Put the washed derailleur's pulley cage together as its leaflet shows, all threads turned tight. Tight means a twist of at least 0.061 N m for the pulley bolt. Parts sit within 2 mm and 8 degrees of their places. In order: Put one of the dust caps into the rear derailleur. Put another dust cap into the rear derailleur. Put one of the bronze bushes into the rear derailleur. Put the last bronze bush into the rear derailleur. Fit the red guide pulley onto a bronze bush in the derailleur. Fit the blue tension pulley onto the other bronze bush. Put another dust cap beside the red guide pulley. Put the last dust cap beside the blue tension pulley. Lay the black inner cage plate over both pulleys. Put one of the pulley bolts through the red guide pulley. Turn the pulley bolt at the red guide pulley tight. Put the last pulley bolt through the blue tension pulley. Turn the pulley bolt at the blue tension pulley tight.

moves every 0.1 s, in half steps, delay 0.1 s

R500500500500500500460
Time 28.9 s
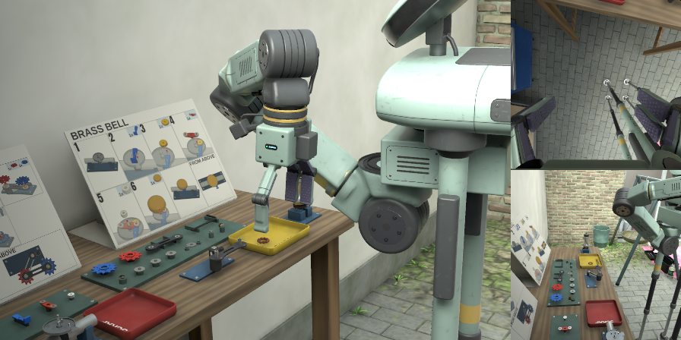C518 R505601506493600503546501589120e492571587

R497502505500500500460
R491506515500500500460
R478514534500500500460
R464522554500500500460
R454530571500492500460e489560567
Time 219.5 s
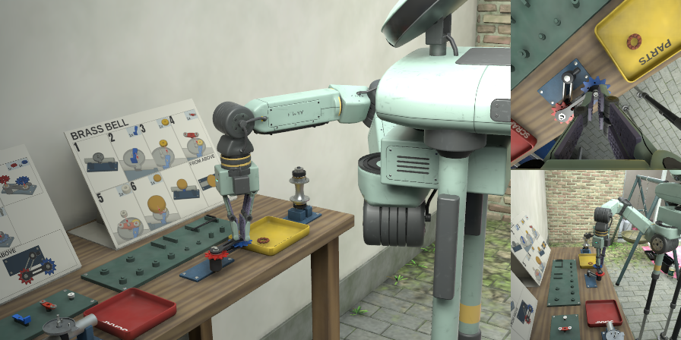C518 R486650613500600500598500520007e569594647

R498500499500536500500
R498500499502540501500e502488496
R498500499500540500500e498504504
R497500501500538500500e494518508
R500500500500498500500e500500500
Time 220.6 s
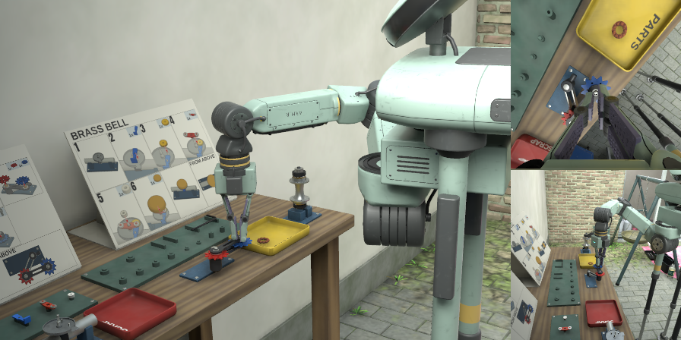C518 R485650612500600500600500493006e569593646

R499500502500526500500e495516506
R499500502500520500500e494520508
hold
R500500500
hold
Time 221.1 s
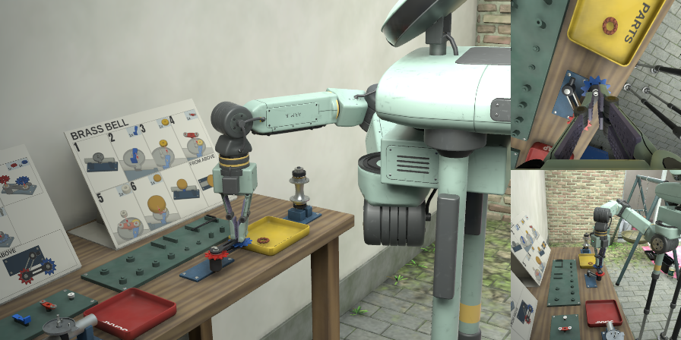C518 R485650612500600500597500477006e568596648

hold
R500500500500500500510
R500500500500500500509
hold
hold
hold
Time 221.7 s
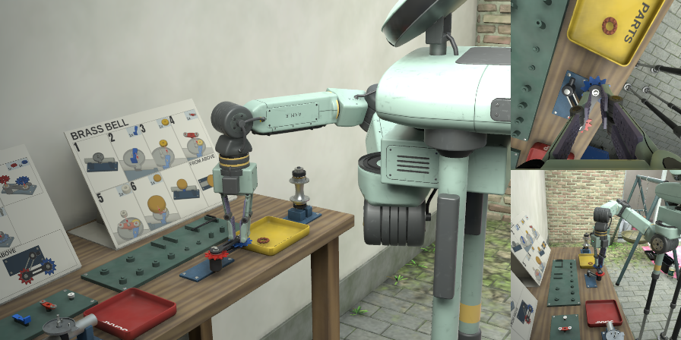C518 R485650612500600500597500477015e568596648

hold
R500496500
R500488500
R499476502502498501525
R499464502503490503500
R497456501504476506500
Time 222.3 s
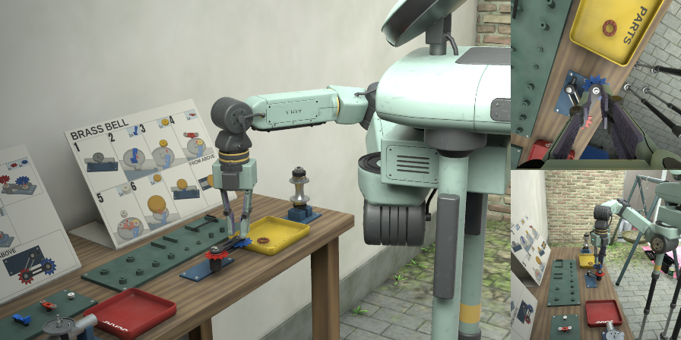C518 R485645613499600501598501479023e569594647

R497456503509456509500
R493458506514444513500e505514504
R491458505517438515500
R490462507518438513500
R490462508520438509500
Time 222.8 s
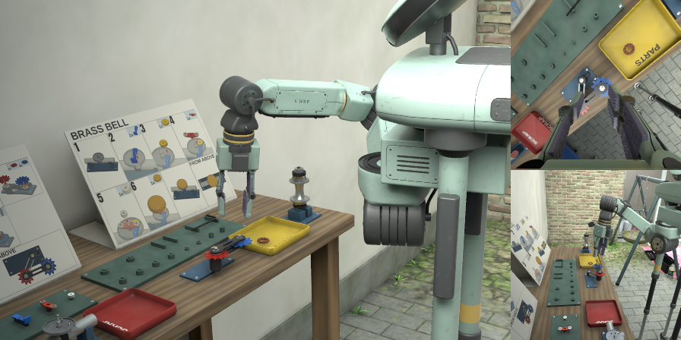C518 R483634614486599510596511527040e570596647

R487460509523440508500
R485460508523442508500
R485462508525442507500
R484462510528440506500
R484464510529442505500e512484492
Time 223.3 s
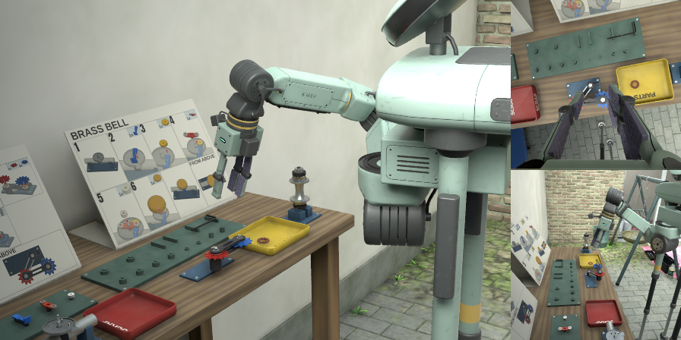C518 R480624616472594520567505574040e570598648

R484464510530442503500e516478490
R484460510534444503500
R482460509535444501500
R485466508533450500500
R488472508529460500500
